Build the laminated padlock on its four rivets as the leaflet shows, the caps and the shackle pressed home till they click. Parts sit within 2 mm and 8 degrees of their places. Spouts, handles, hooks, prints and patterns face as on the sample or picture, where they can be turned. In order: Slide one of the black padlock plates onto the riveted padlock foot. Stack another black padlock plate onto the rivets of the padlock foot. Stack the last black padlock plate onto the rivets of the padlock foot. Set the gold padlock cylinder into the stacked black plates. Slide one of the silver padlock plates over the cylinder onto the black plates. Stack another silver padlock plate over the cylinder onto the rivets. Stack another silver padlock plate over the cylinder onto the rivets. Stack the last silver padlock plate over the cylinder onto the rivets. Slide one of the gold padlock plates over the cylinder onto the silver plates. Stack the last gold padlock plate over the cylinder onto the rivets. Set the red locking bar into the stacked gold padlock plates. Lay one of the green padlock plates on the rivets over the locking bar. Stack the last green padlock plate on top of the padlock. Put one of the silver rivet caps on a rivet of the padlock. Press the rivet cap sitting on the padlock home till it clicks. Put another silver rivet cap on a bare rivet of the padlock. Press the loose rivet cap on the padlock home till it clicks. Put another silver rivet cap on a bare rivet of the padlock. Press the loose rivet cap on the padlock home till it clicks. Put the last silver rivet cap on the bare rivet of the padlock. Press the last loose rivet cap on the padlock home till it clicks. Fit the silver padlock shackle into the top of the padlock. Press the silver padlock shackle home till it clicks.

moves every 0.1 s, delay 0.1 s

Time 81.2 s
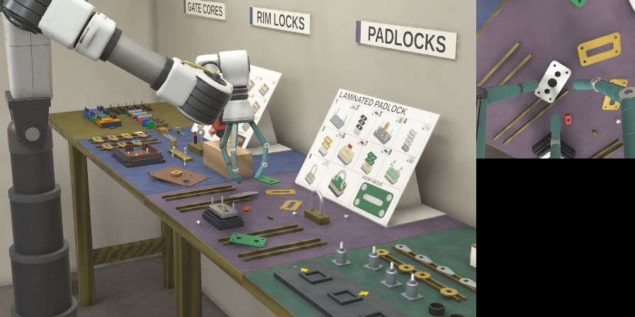C516 R502648725508598483568482429061t500463699i532518699m468518699e478578647

R501520499
R500511498
hold
hold
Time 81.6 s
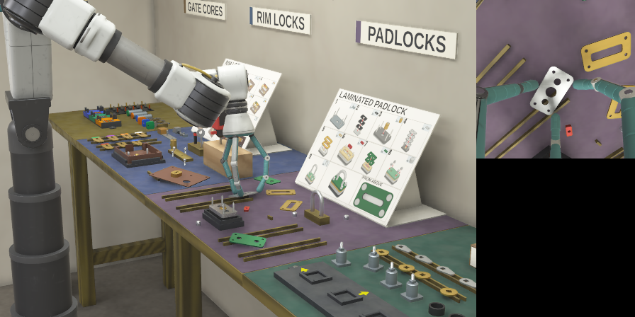C516 R502654725510598481568480430061t500463699i532518699m468518699e477579648

Rt500503500i498499500m502499500
R499500500t500508500i493496500m507496500
Rt500512500i490494500m510494500
Rt500502499i496498499m504498499
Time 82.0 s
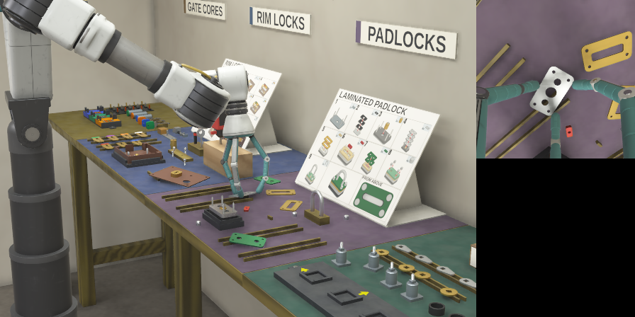C516 R502655724510598482568480430055t500466699i530517699m470517699e477579648

Rt500504498i495496498m505496498
Rt500507499i492494498m508494498
hold
hold
